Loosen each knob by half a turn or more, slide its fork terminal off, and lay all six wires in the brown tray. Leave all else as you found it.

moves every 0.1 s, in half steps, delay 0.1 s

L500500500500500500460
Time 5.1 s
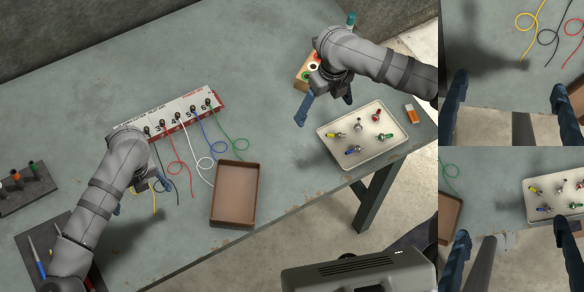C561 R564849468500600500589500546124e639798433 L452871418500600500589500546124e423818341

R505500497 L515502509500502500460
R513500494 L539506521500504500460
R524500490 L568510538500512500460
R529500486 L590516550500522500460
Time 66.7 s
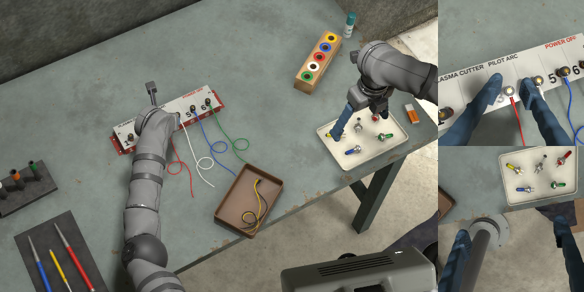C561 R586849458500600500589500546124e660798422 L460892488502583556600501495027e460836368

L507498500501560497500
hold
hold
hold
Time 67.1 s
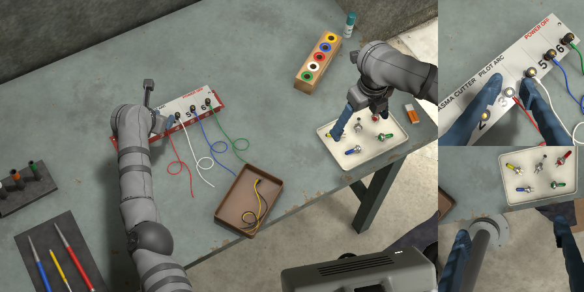C561 R586849458500600500589500546124e660798422 L461892489521582553593500463027e464829373

hold
L500500500
L500500500500500500473
hold
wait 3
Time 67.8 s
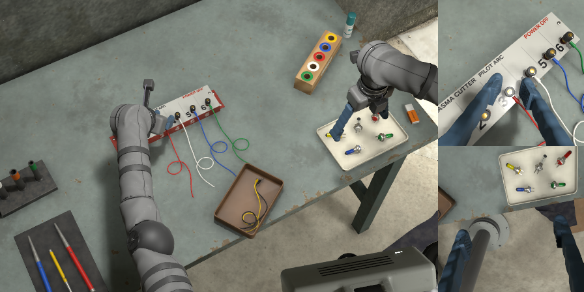C561 R586849458500600500589500546124e660798422 L461892488522582553593500462025e464828373

hold
L498500501500488500500
L498500501500468500500
L496500500500446500500
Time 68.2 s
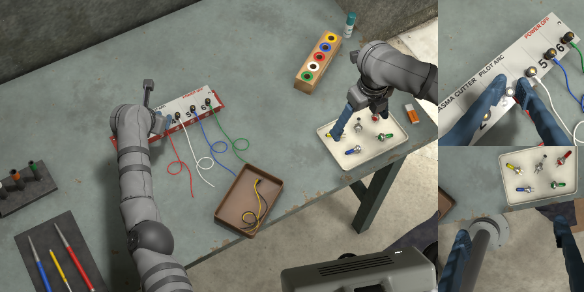C561 R586849458500600500589500546124e660798422 L461892488521582553593500464015e464829373

L496500500503428501500
L496500500503418501500
L496500500502414499500
L494500499502412499500
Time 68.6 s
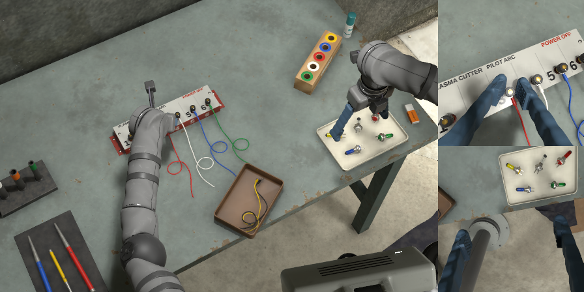C561 R586849458500600500589500546124e660798422 L460892489499582557600501500015e460836368

L496502498501410497500
L496502498502414499500
L497502499502422499500
L499502498502440499500
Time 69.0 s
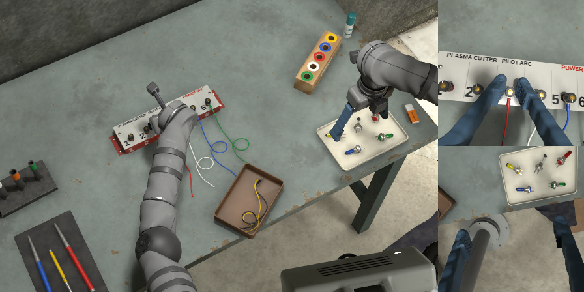C561 R586849457500600500589500546124e660798422 L459892488471582550587501549015e470834373

hold
hold
hold
hold
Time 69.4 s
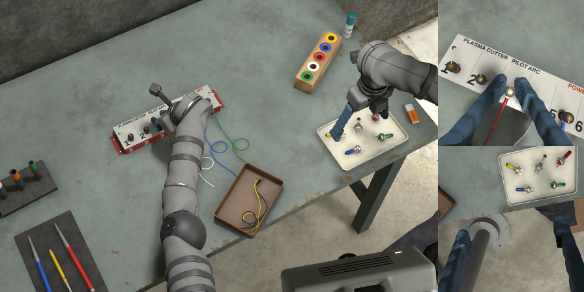C561 R586849458500600500589500546124e660798422 L458892488459582541572501570015e481828378

hold
L504502502499500498510
hold
hold
hold
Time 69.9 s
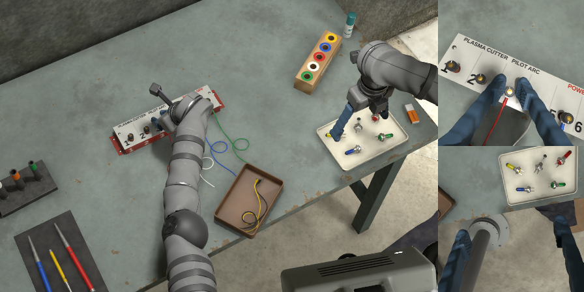C561 R586849458500600500589500546124e660798422 L459892488460582541571500570023e483827379

L503500493498508497500
L512500485490522492500
L516504476485536488500e430528475
L519512469479546485500
